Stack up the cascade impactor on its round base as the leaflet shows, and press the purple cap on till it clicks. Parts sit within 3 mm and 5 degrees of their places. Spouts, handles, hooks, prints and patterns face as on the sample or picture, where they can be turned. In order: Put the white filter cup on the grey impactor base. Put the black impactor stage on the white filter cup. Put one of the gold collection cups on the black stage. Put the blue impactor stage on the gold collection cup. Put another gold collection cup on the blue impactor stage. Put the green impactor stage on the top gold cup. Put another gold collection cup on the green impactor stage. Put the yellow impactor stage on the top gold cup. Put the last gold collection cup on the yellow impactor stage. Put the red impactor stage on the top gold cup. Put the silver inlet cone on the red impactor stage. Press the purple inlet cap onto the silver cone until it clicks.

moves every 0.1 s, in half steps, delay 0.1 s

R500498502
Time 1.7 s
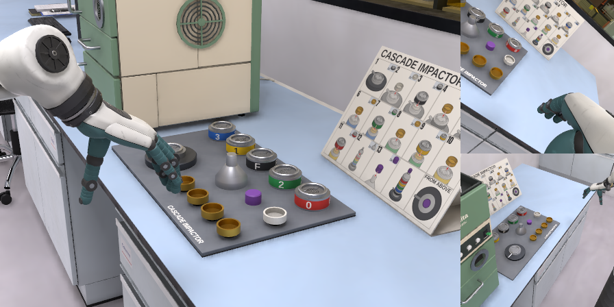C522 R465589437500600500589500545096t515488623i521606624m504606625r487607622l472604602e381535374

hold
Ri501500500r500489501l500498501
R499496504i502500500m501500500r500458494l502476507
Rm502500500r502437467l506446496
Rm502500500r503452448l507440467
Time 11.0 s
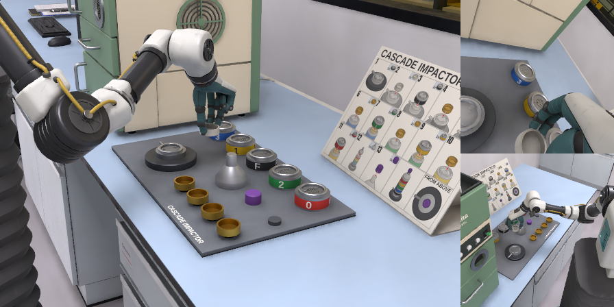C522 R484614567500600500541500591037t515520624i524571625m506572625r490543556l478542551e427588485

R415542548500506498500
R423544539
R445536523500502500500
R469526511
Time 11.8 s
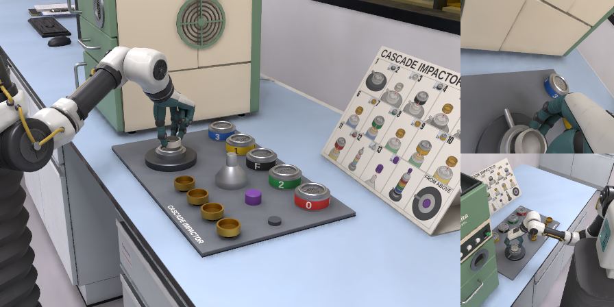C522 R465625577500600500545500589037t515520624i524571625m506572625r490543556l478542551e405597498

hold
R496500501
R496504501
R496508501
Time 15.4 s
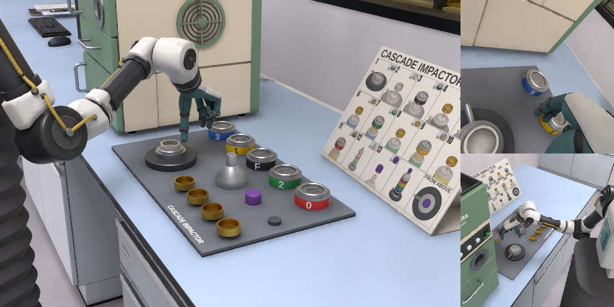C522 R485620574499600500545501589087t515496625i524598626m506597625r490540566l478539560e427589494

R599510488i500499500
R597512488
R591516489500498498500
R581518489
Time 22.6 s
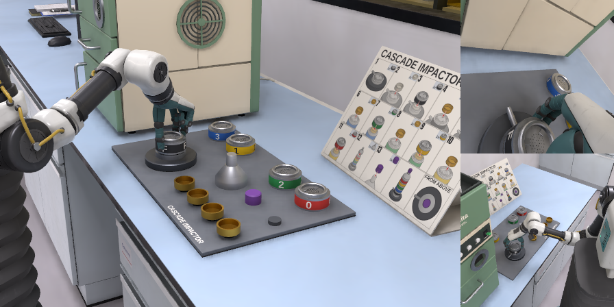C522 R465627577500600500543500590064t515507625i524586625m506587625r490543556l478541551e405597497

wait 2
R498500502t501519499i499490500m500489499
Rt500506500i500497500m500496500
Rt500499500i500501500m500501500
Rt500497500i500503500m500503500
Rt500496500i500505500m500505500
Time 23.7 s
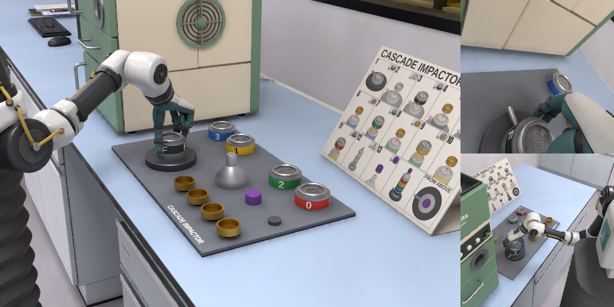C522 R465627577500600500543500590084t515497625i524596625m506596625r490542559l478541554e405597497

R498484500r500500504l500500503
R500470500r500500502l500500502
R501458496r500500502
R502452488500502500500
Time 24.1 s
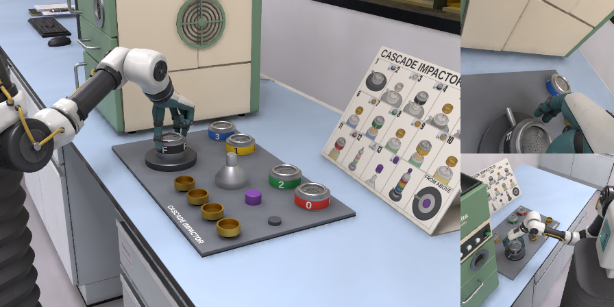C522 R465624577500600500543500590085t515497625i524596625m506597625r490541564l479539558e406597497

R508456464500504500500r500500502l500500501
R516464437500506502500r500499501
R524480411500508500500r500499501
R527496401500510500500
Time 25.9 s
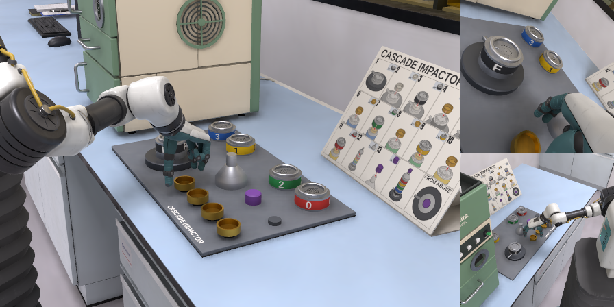C522 R476631539500600500555500583078t515500625i524592626m506593625r490540566l478539560e424573449

R498514502t500503500i500496500m500495500
R498508502t500503500i500499500m500498500
Rt500502500i499498500m500498500
Rt500510500i499494500m500494499r500500498l501500498
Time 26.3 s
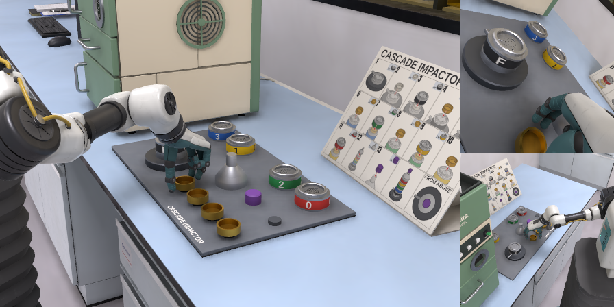C522 R476634539500600500555501583062t515508625i524585626m506585625r490540566l478539560e422576450

Rt500502500i500498500m500498500r499500500l501500500
Rt500503500i500495500m500495500r500500501
Rt500510500i500488500m500489501r500500501l500500501
Ri500488500m500488500
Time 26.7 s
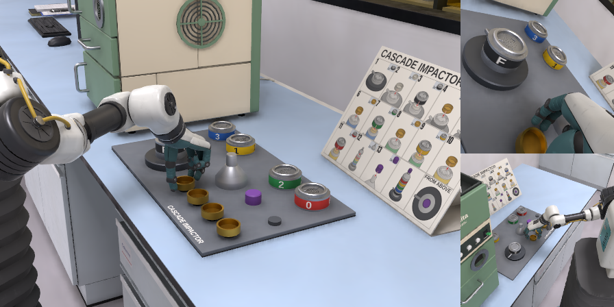C522 R476634539500600500555500583051t515513625i523579626m506579625r490540566l479539559e422576450

Rt500511500i500494500m500495500
Rt500503499m500498499
Rt501510498i499495499m500495498r500500498l500500498
Rt501516496i499491498m500491497r500500497
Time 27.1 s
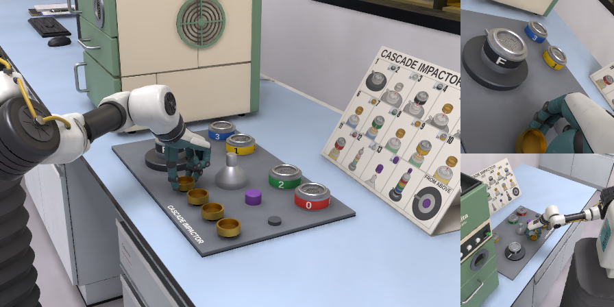C522 R476634539500600500555500583040t515518625i524572626m506573626r490540566l479539560e423576450

Rt501518496i499491498r500500497l501500497
R498496502t501519496i499489498m500490497r500500497
R497486505r500500497l501501498
R496472511r500500497l500500498
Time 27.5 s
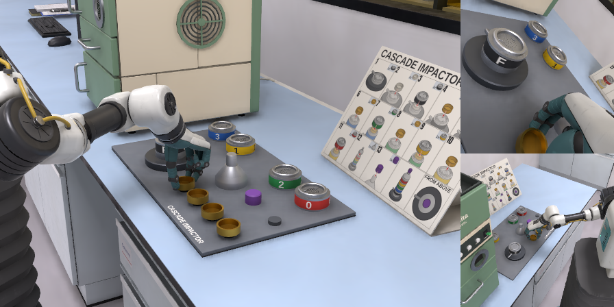C522 R476634539500600500556501583038t515519624i524571626m506572625r490540562l479539556e423575450

R493454530502500498500r500500497l500500498
R486438549
R479432572500500500500r500501497l500501498
R475434587
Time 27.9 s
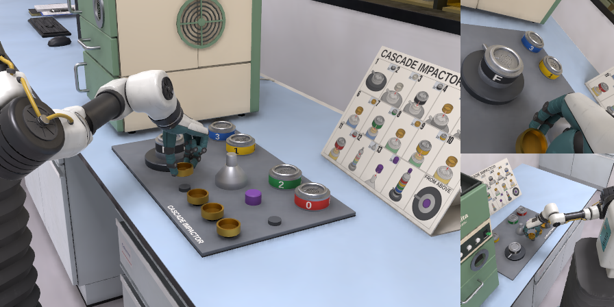C522 R474624545501600501556499583037t515519624i524571626m506572625r490540559l479540554e423580456

R473446599
R472462602t502518496r500501499l500501498
R471484600
R474502589
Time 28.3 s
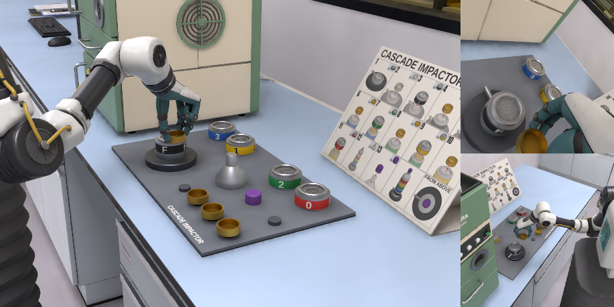C522 R468615565500600500556500583038t515519624i524571626m506572625r490541557l478541551e410596489

R480514562t502519496r499501499
R487518534
R494512511
hold
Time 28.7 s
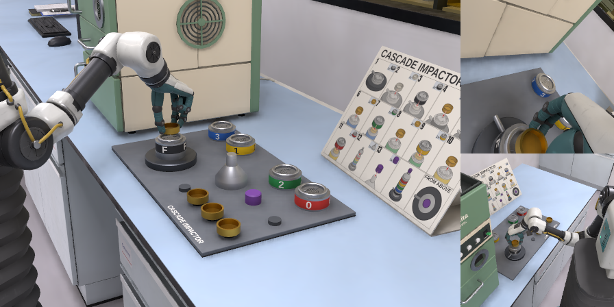C522 R465618577500600500555500583038t515519624i524571626m506572625r490542556l478541551e403597501

hold
hold
R498498502
R498500502
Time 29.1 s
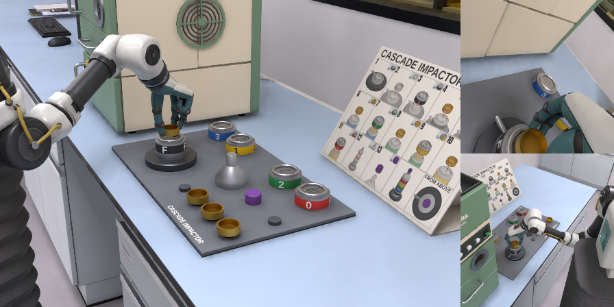C522 R465618577500600500556500583038t515519624i524571626m506572625r490542556l478541551e403598501

R498504502
R498506500
R498506500
R498506500
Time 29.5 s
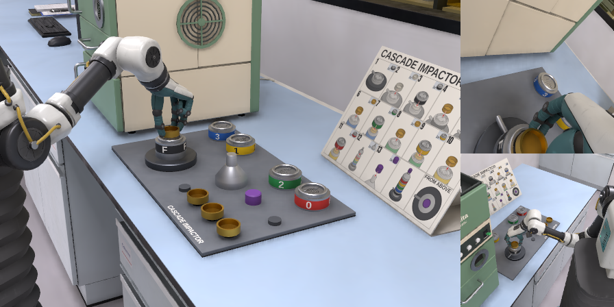C522 R465620577500600500556500583038t515519624i524571626m506572625r490542556l478541551e402598501

R498506502
hold
hold
R498498500
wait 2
R498496500t503519496r500501500
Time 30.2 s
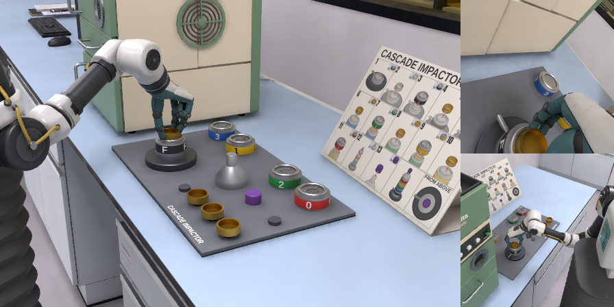C522 R465621577500600500556500583037t515519624i524571626m506572625r490542556l478541551e402598501

R498494502
hold
R498494502
hold
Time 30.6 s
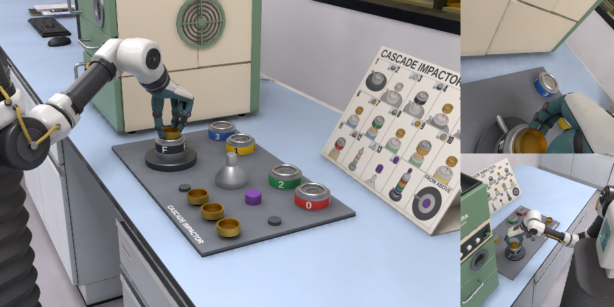C522 R465620577500600500556500583037t516519625i524571626m506571625r490543556l478542551e402598501

R498494500
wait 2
R498498500
R498500500
hold
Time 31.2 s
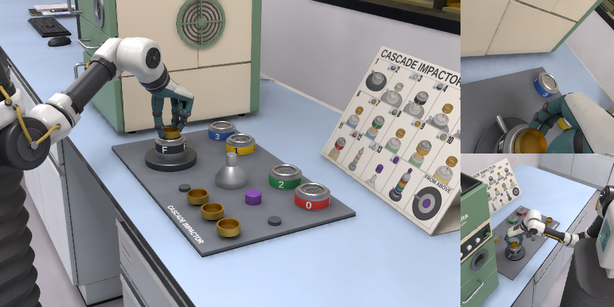C522 R465620577500600500556500583037t516519625i524571626m506571625r490543556l478542551e402598501

R498502498
hold
R500500500
hold
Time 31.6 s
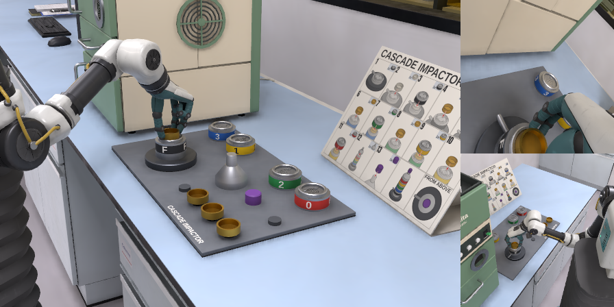C522 R465621577500600500556500583037t516519625i524571626m506571625r490543556l478542551e402598501

R498498500
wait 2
R498496500t500519496i499490497m500492498
R498494500
hold
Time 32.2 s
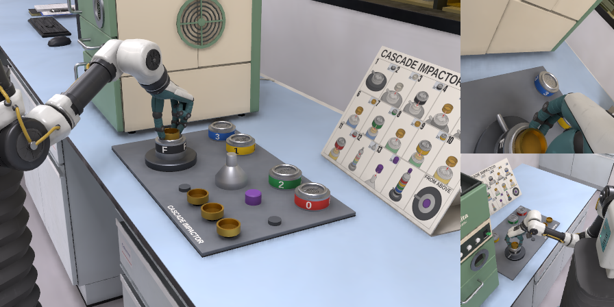C522 R465621577500600500556500583037t515519624i524571625m507572625r490543556l478542551e402598500

R500494502
hold
hold
hold
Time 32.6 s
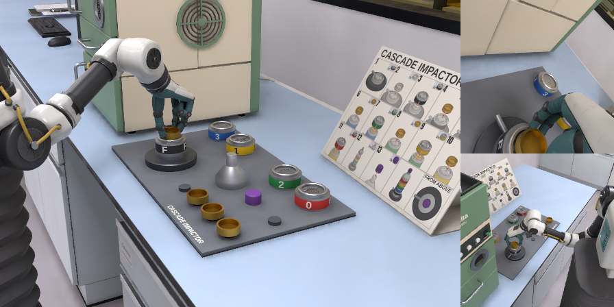C522 R465620577500600500556500583037t515519624i524571625m507572626r490543556l478542551e403598501

hold
R496498501t503519496m499491497
R496500501
R496500501
R496500501
hold
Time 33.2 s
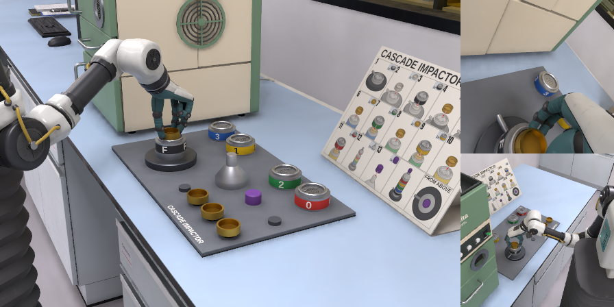C522 R465621577500600500556500583037t516519625i524571625m506571625r490543556l478542551e402598501

hold
hold
Rt501510498i499495499m500496499
Rt499500500i500499500m500499500
Rt500498500i500502500m500502500
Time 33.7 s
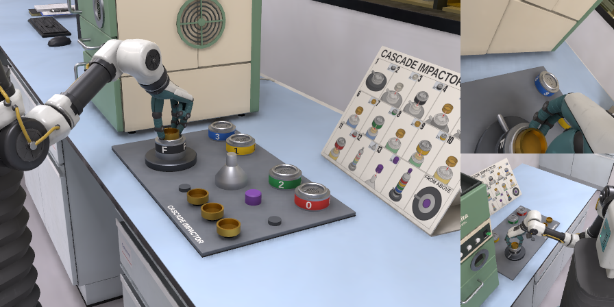C522 R465621577500600500556500583038t516518624i524571625m506572625r490543556l478542551e402598501

Rt500497500i500504500m500504500
Rt500491500i500512500m500512500r500499502l500499501
Rt500480500i500522500m500522500r500499504l501497503
Ri500520500m500520500l501498505
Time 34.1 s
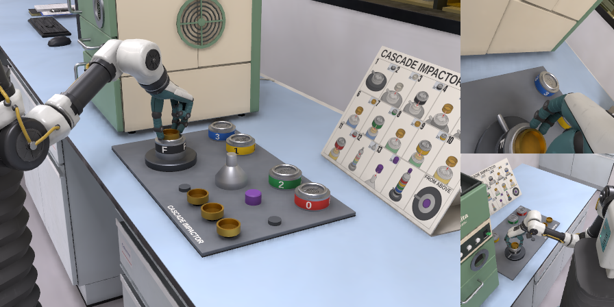C522 R465621577500600500556500583055t516511625i524581626m506581626r490542557l478541551e402598501

Rt500489499r500499506
Rl500500502
Rt499499500r500499504l500500502
R498490500r500500502
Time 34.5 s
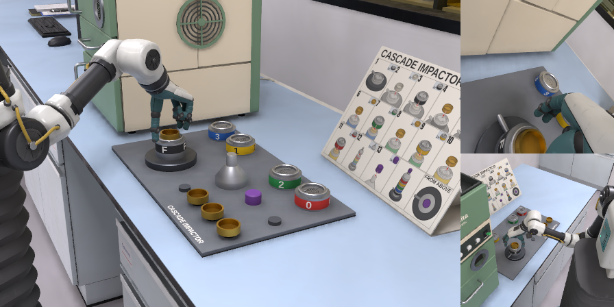C522 R465621577500600500556500583086t515496624i524597626m506597625r490541564l478539556e402598501

R498480500r500500502l501500502
R501468506
R509460517500502500500l500500502
R524462537500506500500
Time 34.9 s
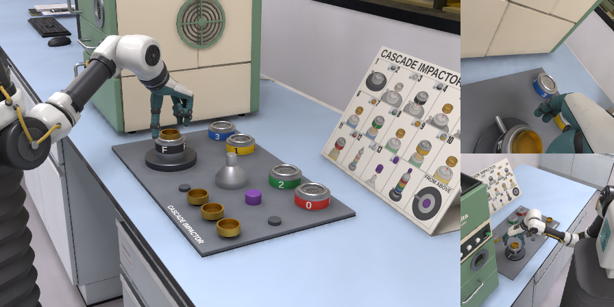C522 R465617578500600500556500583086t515496625i524597626m506597625r490541566l479539558e404597503

R542472558500510500500l500500501
R554486574500512500500
R560498584500512500500
R560508586500512498500
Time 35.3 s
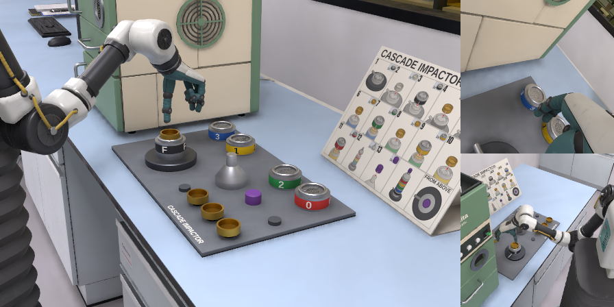C522 R475612590499600500561500579086t515496625i524597626m506597625r490541566l478539559e411592519

R560514584500510498500
R555520578500506498500
R552524573
R544532562
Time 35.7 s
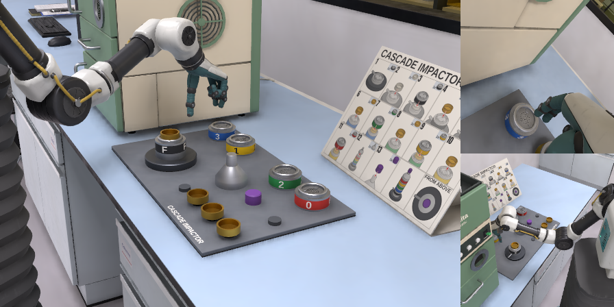C522 R487616607499600499566501575086t515496625i524597625m506597625r490541566l478539559e419583535

R536540551
R526542536
R513536520
R503522506
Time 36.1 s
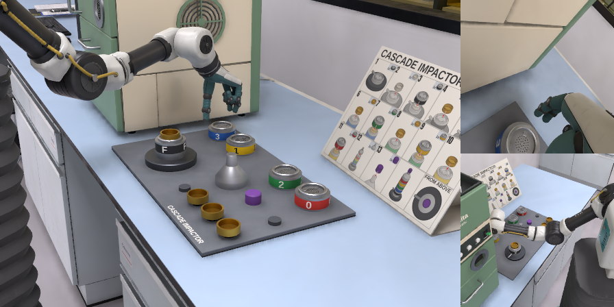C522 R495625617500600499566501575086t515496625i524597625m506597625r490541566l478539559e423575542

R498508500
hold
hold
hold
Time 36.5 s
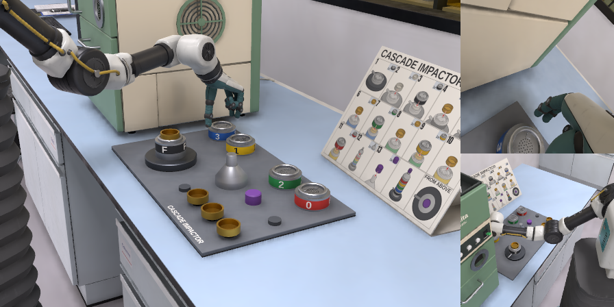C522 R495627617500600500566500575086t515496625i524597625m506597625r490541566l478539559e423575542

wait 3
R497496496
hold
hold
R498496500
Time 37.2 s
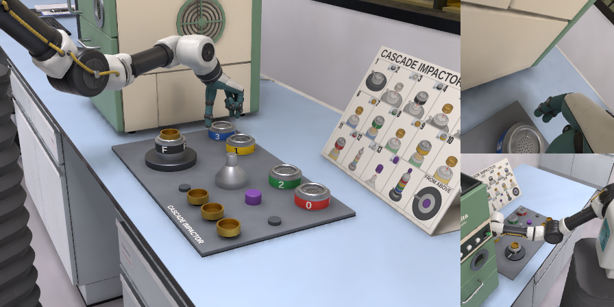C522 R495627617500600500566500575086t515496625i524597625m506597625r490541566l478539559e423576542

R498498500
R496512501
R496528503502500500500
R496534501
R498526500
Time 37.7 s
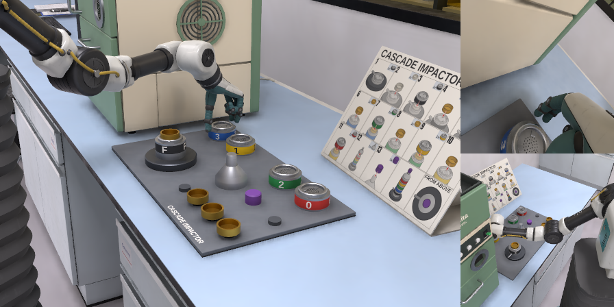C522 R495632617500600500566500575086t515496625i524597625m506597625r490541566l478539559e423575542

R498512498
hold
hold
Rt500505500i500494500m500494500
Rt500511500i500488500m500488500
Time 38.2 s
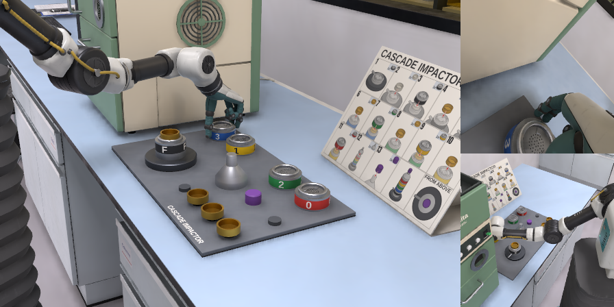C522 R495634617500600501566499575086t515496625i524596626m506597625r490541566l478539559e423575543

Rt500511500i500489500m500488500
Rt500510500i500489500m500488500
Rt500502500i499499500m500499500
Rt501513500i499495500m500495499r500500498l501501498
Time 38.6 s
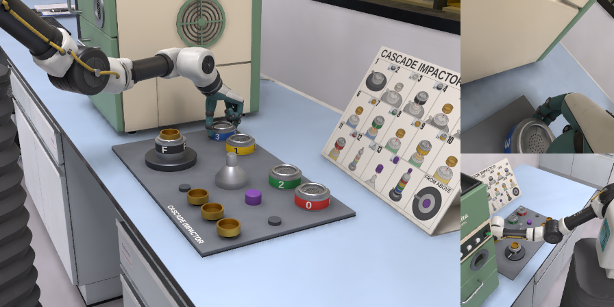C522 R495634617500600501566499575067t515504625i524585626m506585626r490541566l478539559e423575543

Rt501525499i499491500m500491498r500500497
Rt501527498i499488500m500489498r500500497l501500497
Rt501527497i499486499m500487498r500500497l500500498
R498486500r500500497l500500498
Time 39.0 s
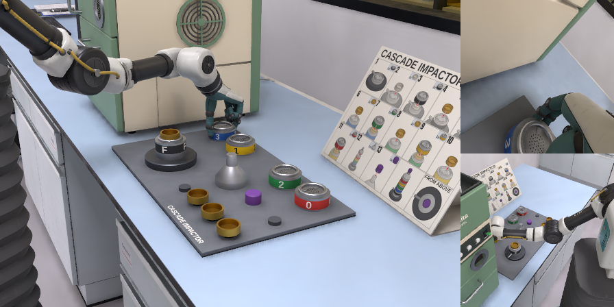C522 R495634617500600500566500575065t515506625i524586626m506586625r490541563l479539557e423575543

R495472497498500500500r500500497l500500498
R488452488r500500497l501501498
R480436475
R470430462r500501497l500501498
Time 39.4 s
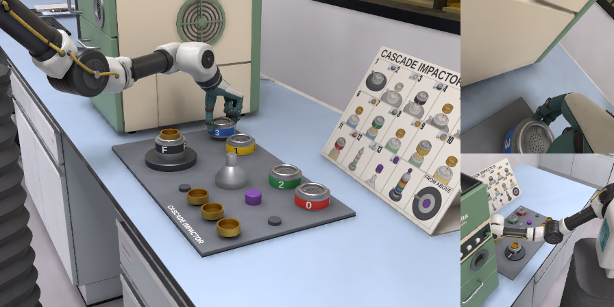C522 R494628616500600500566500575064t515506625i524585626m506586625r490541559l479540554e421578539

R464434453
R457440444
R452446439r500501499l500501499
R446454430
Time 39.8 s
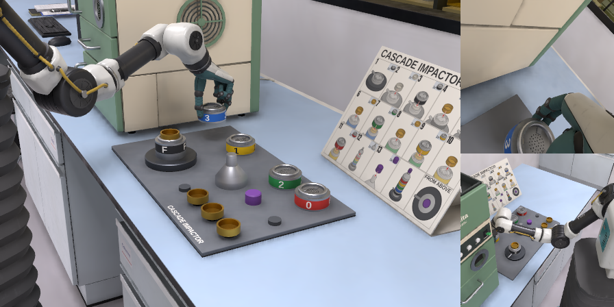C522 R486616606500600500566500575064t515506625i524585626m506586625r490541557l479541552e416586530

R441462422
R436474417r499501499l500500499
R434486417
R439502425
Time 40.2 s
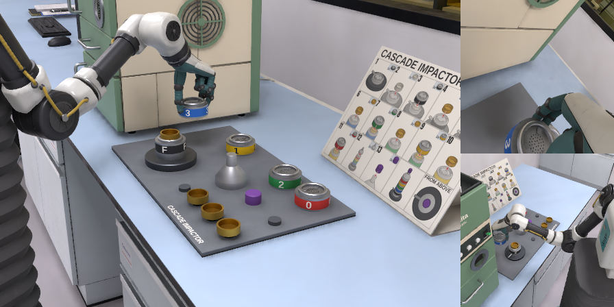C522 R474610589501600500566500575064t515506625i524585626m506586625r490543556l478542551e407594517

R449514433
R462520453
R478516475
R491508491
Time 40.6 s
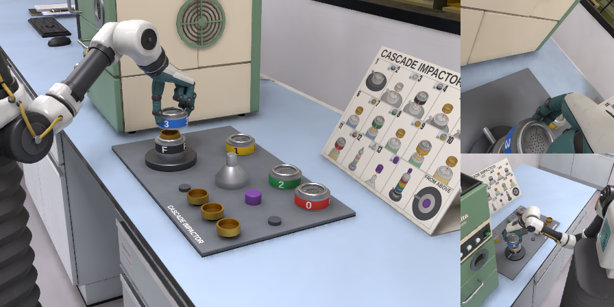C522 R465613577500600500566500575064t515506625i524585626m506586625r490543556l478542551e400597506

hold
hold
R498498502500498500500
hold
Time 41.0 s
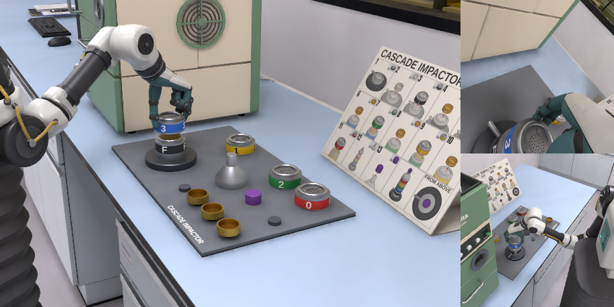C522 R465614577500600500566500575064t515506625i524585626m506586625r490543556l478542551e400598505

R498496500
R498496500
R498500500
R498506500
R498510500
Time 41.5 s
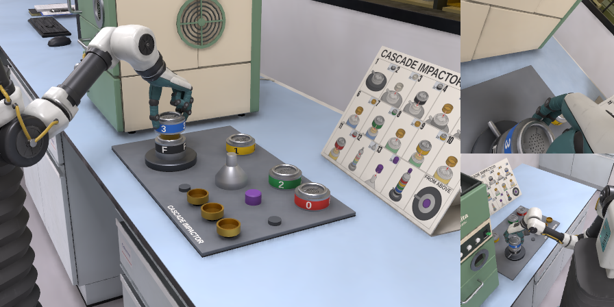C522 R465614577500600500565500576064t515506625i524585626m506586625r490543556l478542551e400598505

R498510502
R498508502
R496508501
R496508501
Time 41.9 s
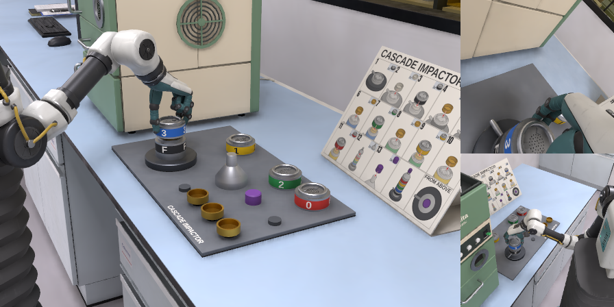C522 R465617577500600500565500576064t515506625i524585626m506586625r490543556l478542551e399598504

R498508500
R498508500
R498508500
R498504500
